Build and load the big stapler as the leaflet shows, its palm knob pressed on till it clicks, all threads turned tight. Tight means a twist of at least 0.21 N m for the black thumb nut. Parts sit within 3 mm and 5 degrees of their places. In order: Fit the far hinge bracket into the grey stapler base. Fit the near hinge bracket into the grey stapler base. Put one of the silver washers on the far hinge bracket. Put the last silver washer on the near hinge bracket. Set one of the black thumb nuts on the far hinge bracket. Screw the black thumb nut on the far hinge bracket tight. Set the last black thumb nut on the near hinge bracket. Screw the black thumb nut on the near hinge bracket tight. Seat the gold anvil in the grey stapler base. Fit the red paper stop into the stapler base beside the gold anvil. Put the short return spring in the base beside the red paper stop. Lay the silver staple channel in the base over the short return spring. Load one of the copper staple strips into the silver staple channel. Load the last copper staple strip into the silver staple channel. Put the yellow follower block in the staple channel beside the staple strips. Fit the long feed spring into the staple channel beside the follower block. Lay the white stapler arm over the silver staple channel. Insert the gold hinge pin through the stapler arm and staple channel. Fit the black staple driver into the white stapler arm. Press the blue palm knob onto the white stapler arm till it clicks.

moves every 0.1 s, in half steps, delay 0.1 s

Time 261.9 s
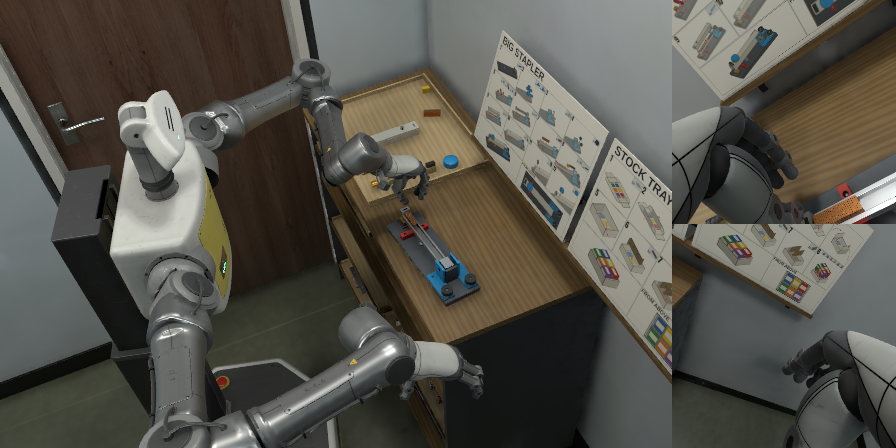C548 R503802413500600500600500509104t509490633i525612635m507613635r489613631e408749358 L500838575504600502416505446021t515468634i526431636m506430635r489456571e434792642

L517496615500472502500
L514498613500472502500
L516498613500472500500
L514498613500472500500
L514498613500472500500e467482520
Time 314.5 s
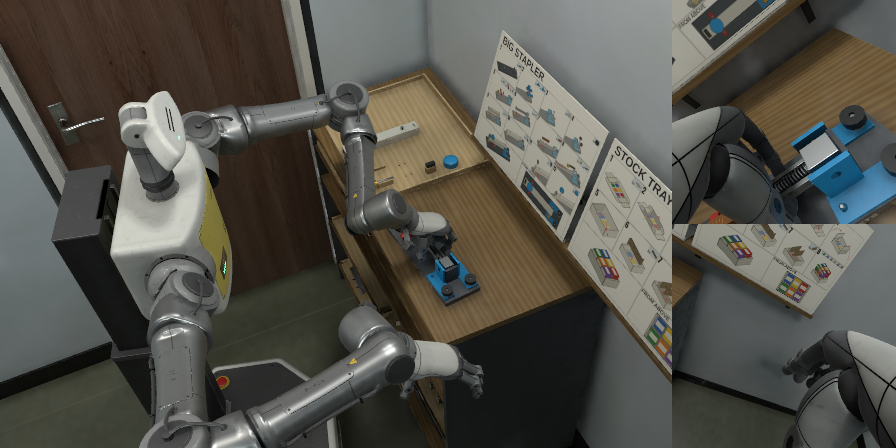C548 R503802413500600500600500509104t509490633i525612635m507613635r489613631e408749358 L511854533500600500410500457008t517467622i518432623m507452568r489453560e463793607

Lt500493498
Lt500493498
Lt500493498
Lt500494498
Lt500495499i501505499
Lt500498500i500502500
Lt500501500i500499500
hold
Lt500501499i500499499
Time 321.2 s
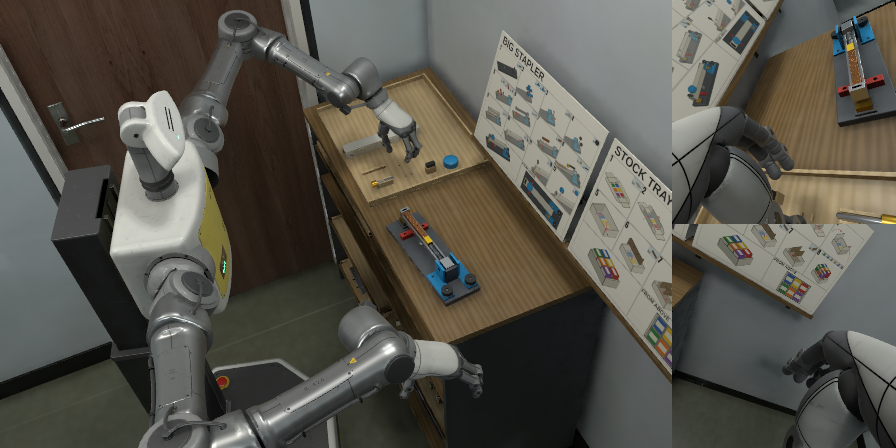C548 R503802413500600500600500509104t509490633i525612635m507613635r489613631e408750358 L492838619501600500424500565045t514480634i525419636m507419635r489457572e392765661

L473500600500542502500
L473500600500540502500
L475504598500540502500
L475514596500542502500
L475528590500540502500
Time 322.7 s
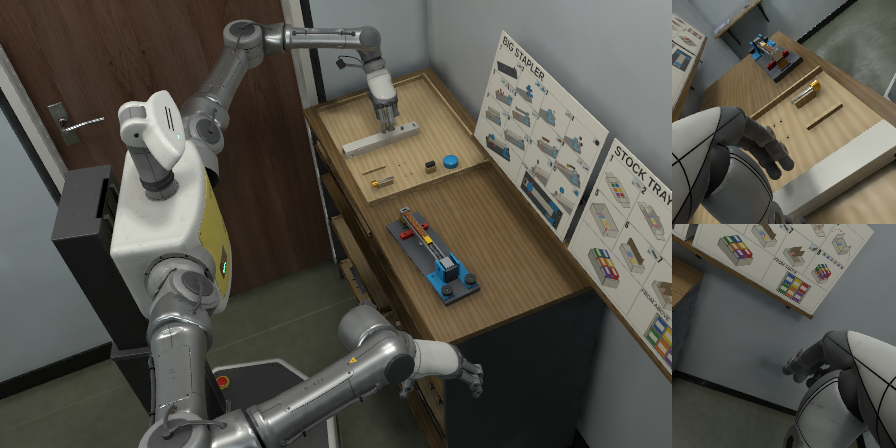C548 R503802413500600500600500509104t509490633i525612635m507613635r489613631e408750358 L484847656500600500465500594045t514480634i525419636m507419635r489457572e397774660

hold
hold
hold
L492502489
L488508480
L486516478e494498501
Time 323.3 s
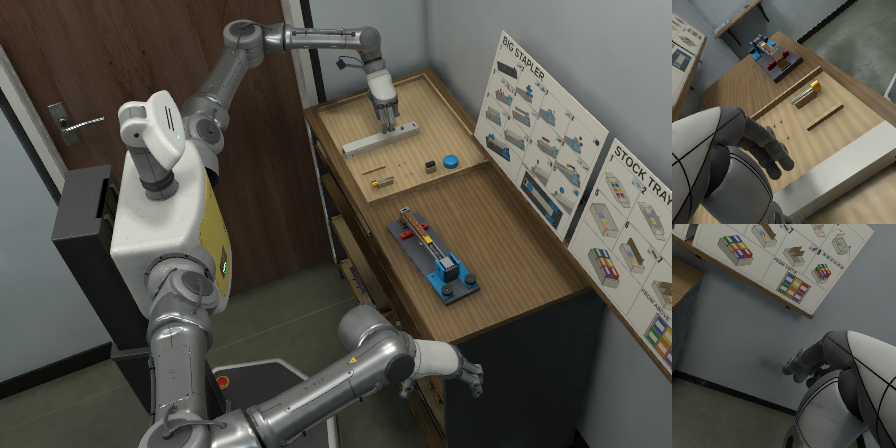C548 R503802413500600500600500509104t509490633i525612635m507613635r489613631e408750358 L483847654500600500465500594045t514480634i525419636m507419635r489457572e396774661

L486526480e498500500
L491532485
L497534494
L498530498500502500500
L498522500
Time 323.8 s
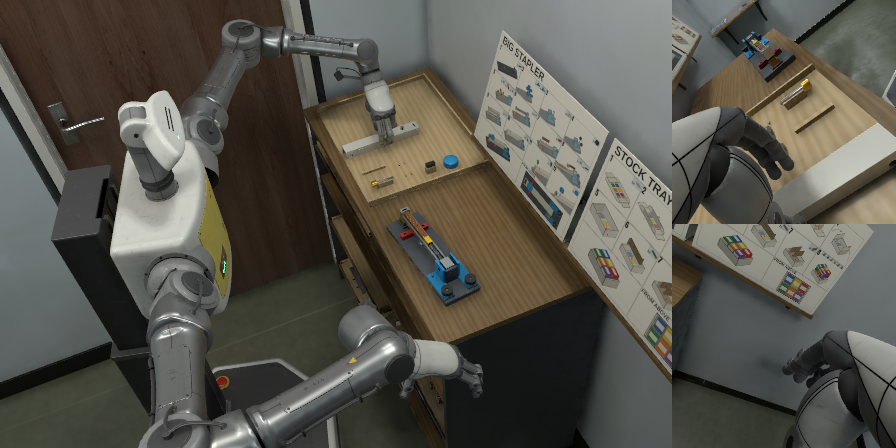C548 R503802413500600500600500509104t509490633i525612635m507613635r489613631e408750358 L481855651500600500465500594045t514480634i525419636m507419635r489457572e396776661

hold
L498502498
hold
hold
Lt500498500i500502500m500502500
Lt501495500i500505500m500505500
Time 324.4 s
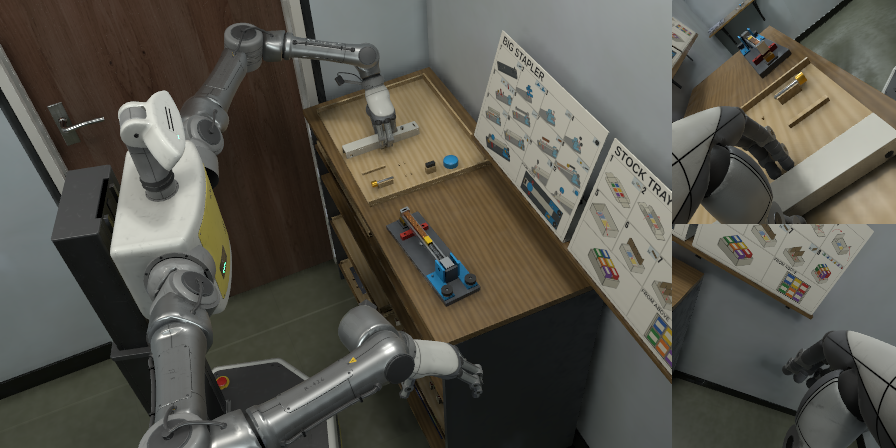C548 R503802413500600500600500509104t509490633i525612635m507613635r489613631e408750358 L481857651500600500466500594043t514479634i525420636m507420635r489457572e396777661

Li500506500
Lt501496500i500506500m500505500
Lt501496500i500506500m500505500
Li500506500m500505500
Lt500501500i500506500m500505500
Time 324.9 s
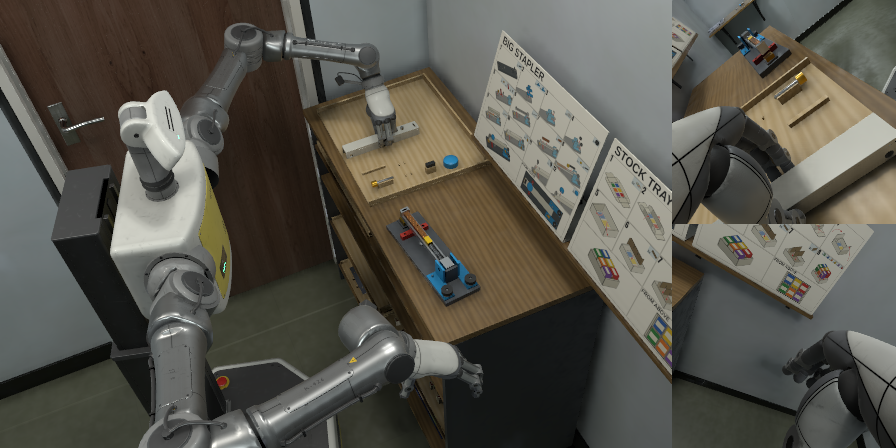C548 R503802413500600500600500509104t509490633i525612635m507613635r489613631e408750358 L481857651500600500466500594031t514475634i526428636m507427635r489457572e396777661

Lt500494499i500504499m500502499r500500499
Lt502479495i499509497m499507497r500500497
Lt504466489i498514495m499512495r500500497
Lt504464487i498517494m499515494r500500497
Lt504464487i497519494m499516494r500500497
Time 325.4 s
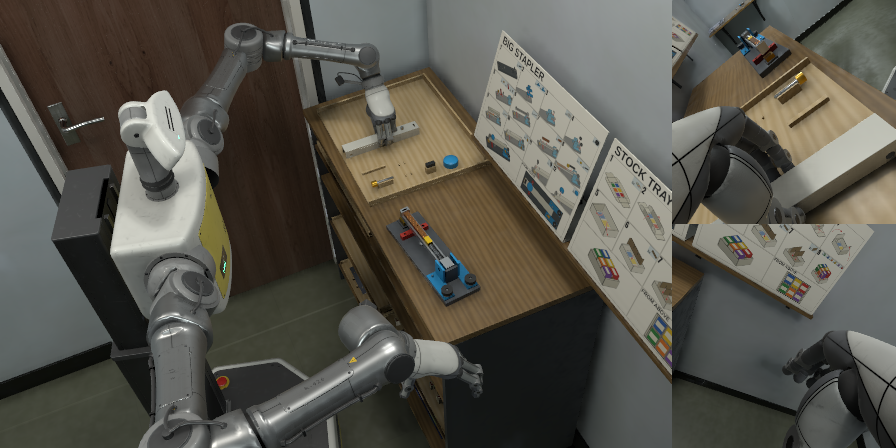C548 R503802413500600500600500509104t509490633i525612635m507613635r489613631e408750358 L481857651500600500466500594027t515473634i526429636m506429635r489457569e396777661

Lt504465487r500500497
Lt504465487r500500497
Lt504465487r500499497
L498494500t504465487m500516493r500499497
L498476500t503465487r500499497
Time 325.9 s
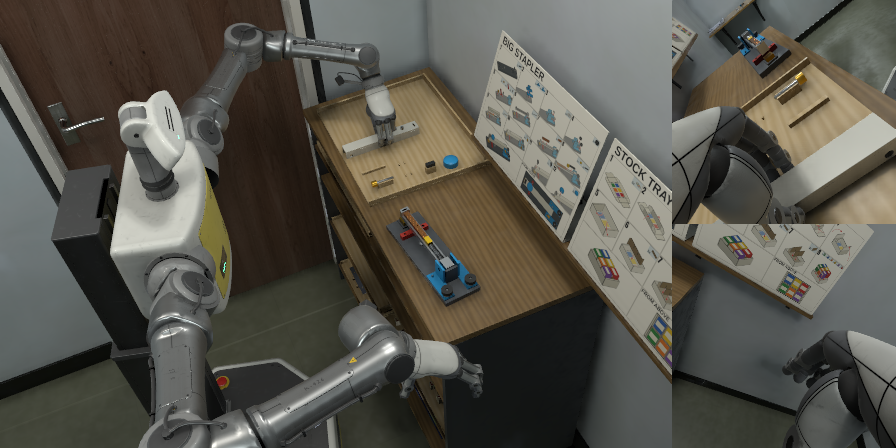C548 R503802413500600500600500509104t509490633i525612635m507613635r489613631e408750358 L481857651500600500466500594027t515472634i525429636m506429635r489456564e396777661

L498454498500498500500t503465487
L500430488500488500500t503465487r500499498
L503418473500476498500t503465487
L508424452500468498500t503465487r500499499
L512440433500464500500t503465487r500499499
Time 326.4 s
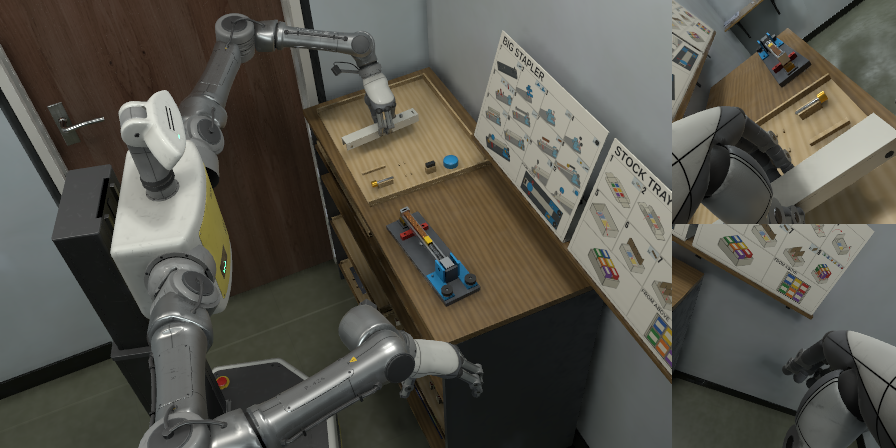C548 R502802413500600500600500509104t509490633i525612635m507613635r489613631e408750358 L483840644500600500450500586027t515473634i525429636m506429635r489454561e390767661

L516462420500462500500t503465487
L519478413500460500500t503465487
L519490411500460500500t503465487
L518494409500462498500t503465487
L520496407500462498500t503465487
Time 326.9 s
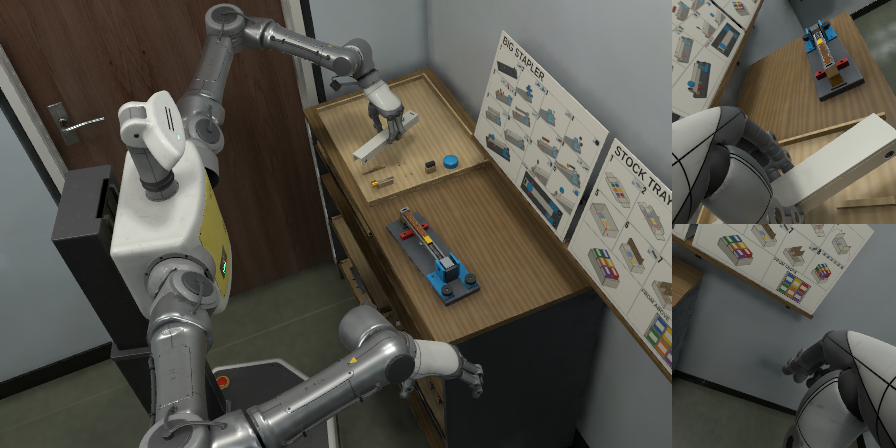C548 R503802413500600500600500509104t509490633i525612635m507613635r489613631e408750358 L487837625499600501425499567027t515473634i525429636m506429635r489454560e388762661

L520496407498462498500t503465487e526516499
L520498407498462498500t502465487
L518498407500462498500t502465487
L518498407500460498500t502465487
L520496409499460496500t502465487
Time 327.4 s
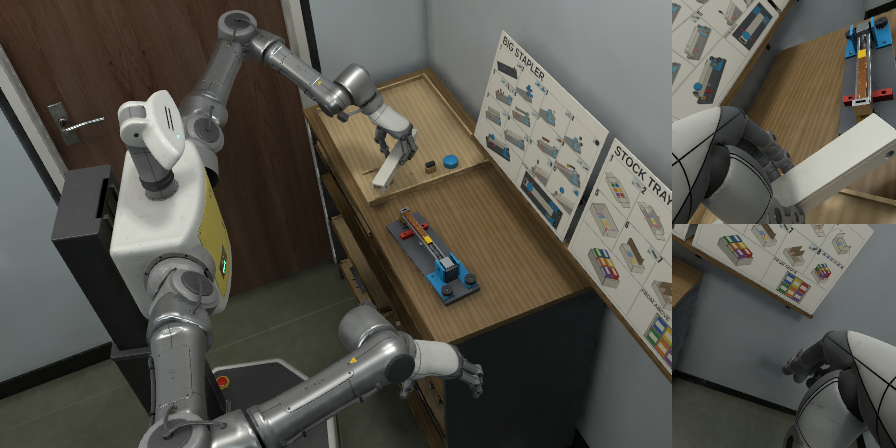C548 R503802413500600500600500509104t509490633i525612635m507613635r489613631e408749358 L492836601499600500407499538027t515473634i525429636m506429635r489454560e397771660

L520498409500460498500t502465487
L520498409500462498500t502465487
L520498409500462498500t502465487
L518498409500462500500t502465487
L518498409500460500500t502465487e610554435
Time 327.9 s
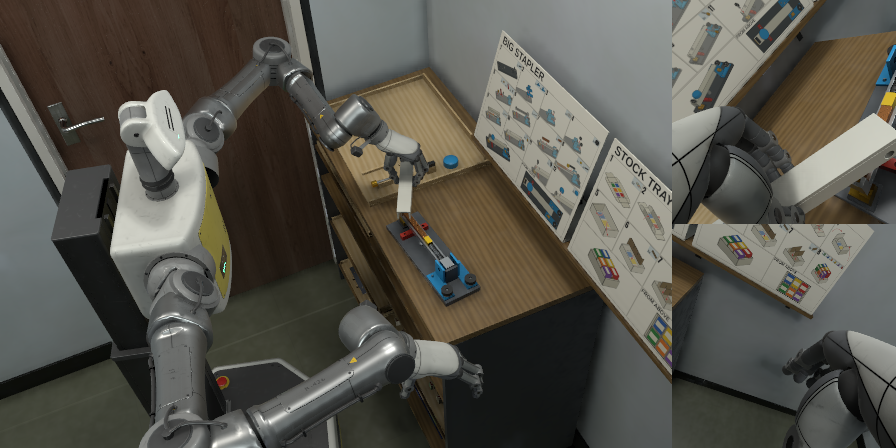C548 R503802413500600500600500509104t509490633i525612635m507613635r489613631e408749358 L498836578501600500400501504027t515473634i525429636m506429635r489454560e419789652

L518498409500462500500t502465487e610550423
L520496409500462500500t502465487e608544413
L518496409500462500500t502465487e605536404
L519498411500462500500t502465487
L517500416500464500500t502465487e589514395
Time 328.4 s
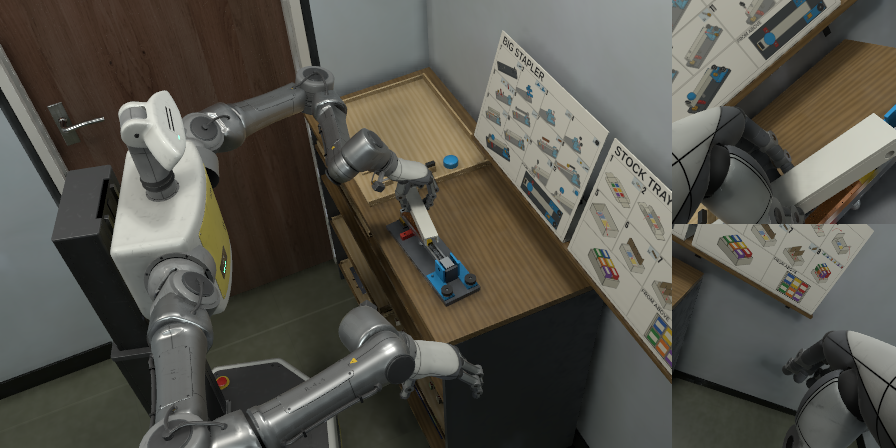C548 R503802413500600500600500509104t509490633i525612635m507613635r489613631e408749358 L503836555501600500405501470027t515473634i525429636m506429635r489454560e445800630

L512506433500472502500t501465487e569490419
L506512456502482500500t501465487e546476449
L501516482500490500500t501465487e522478478
L500516498t501465487e509486492
L498510502t501465487e502492500
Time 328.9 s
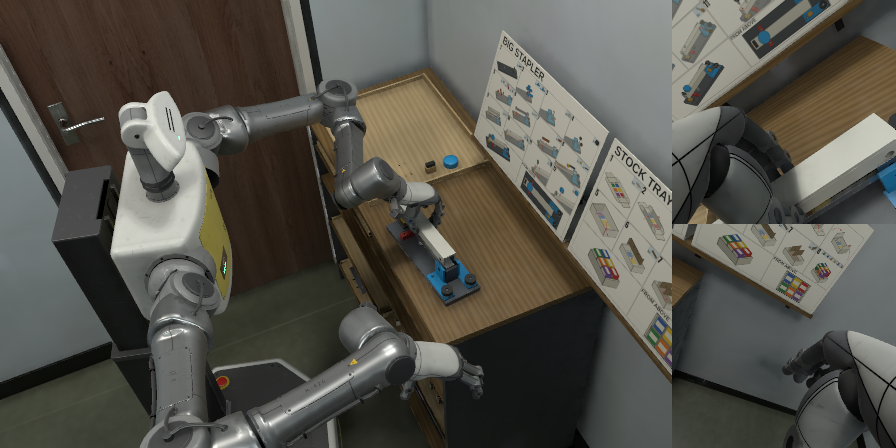C548 R503802413500600500600500509104t509490633i525612635m507613635r489613631e408749358 L506840544500600500411500455027t515473634i525429636m506429635r489454560e456796618

Lt501465487
Lt501465487
Lt501465487
L496498503t501465487
Lt501465487
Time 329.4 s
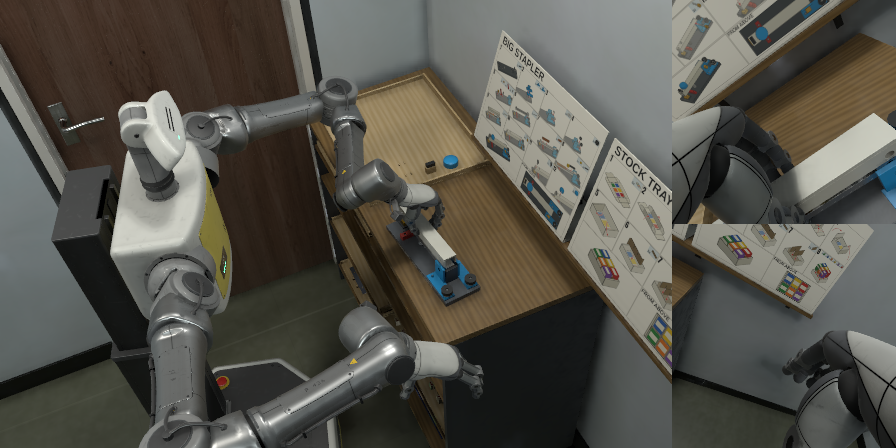C548 R503802413500600500600500509104t509490633i525612635m507613635r489613631e408749358 L506840544500600500410500456027t515473634i525429636m506429635r489454560e456796618

Lt501465487
L498498502500502498500t501465487
L499500504t501465487
Lt501465487
Lt500465487
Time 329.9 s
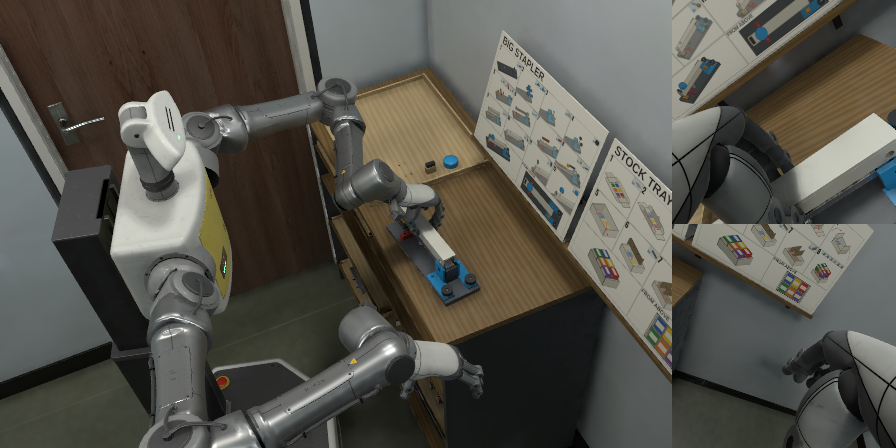C548 R503802413500600500600500509104t509490633i525612635m507613635r489613631e408749358 L506841545501600500410501457027t515473634i525429636m506429635r489454560e455796619

Lt500465487i498519493
Lt500465487
Lt500465487
Lt500465487
Lt500465487
L496498503t500465487
L497498505t500465487
Lt500465487
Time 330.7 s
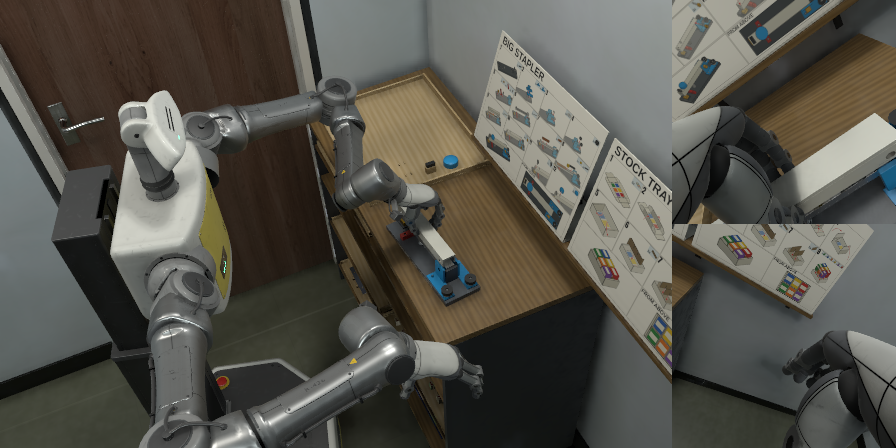C548 R503802413500600500600500509104t509490633i525612635m507613635r489613631e408749358 L506841545501600500410501456027t515473634i526430636m507429635r489454560e455796619

Lt500465487
Lt500465487
Lt500465487
Lt500465487
Lt500465487
L498496500t500465487
L498496500500500502500t500465487
L498496500500498502500t500465487
Lt500465487
Lt500465487
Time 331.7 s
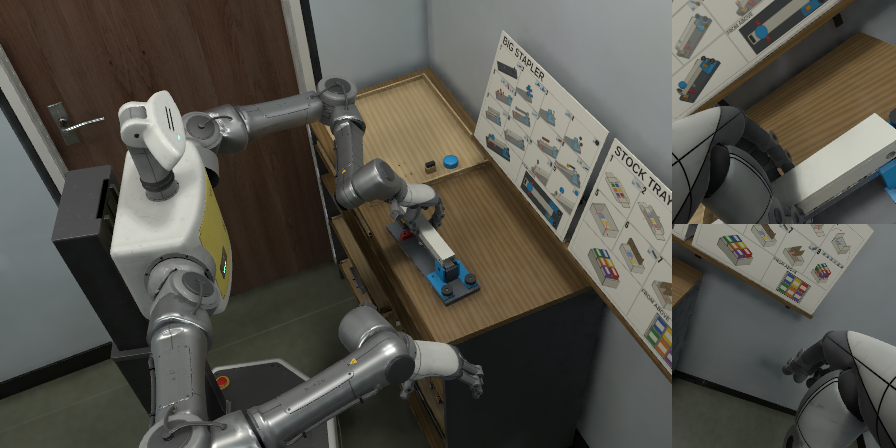C548 R503802413500600500600500509104t509490633i525612635m507613635r489613631e408749358 L506841545500600500410500456027t515473634i526430636m507429635r489454560e455796619

Lt500465487
Lt500465487
Lt500465487
L498498500t500465487
L498500500t500465487
L498504500t500465487
L498506502t500465487
L498508502t500465487
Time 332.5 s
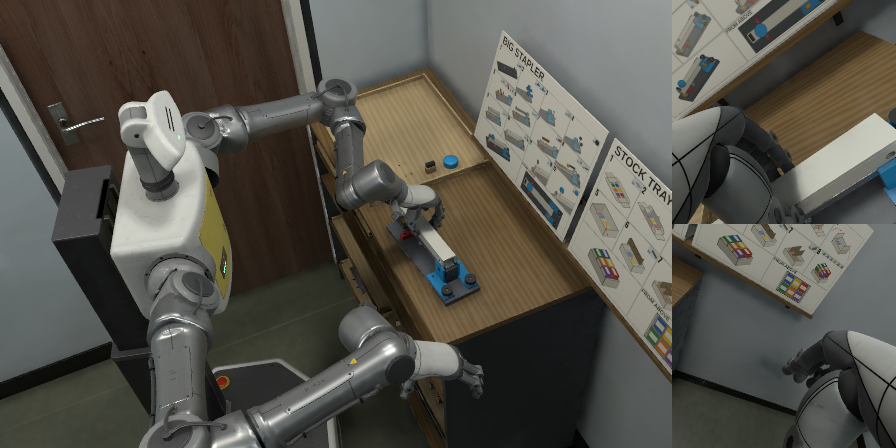C548 R503802413500600500600500509104t509490633i525612635m507613635r489613631e408749358 L506842545500600500410500456027t515473634i526430636m507429635r489454560e455797618

L496508503t500465487
L496510501t499465487m500515494
L498510500t499465487
L498510502t499465487
L496508503t499465487
